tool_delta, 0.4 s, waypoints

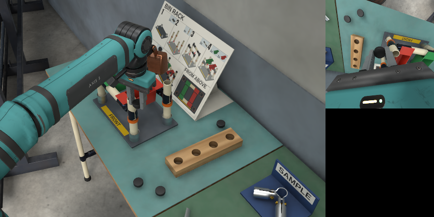R -80 771 834, 0 100 0, -86 0 51, 30. Camera 1798, 0 69 72, 100 0 0

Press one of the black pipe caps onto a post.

R469545496499500500470
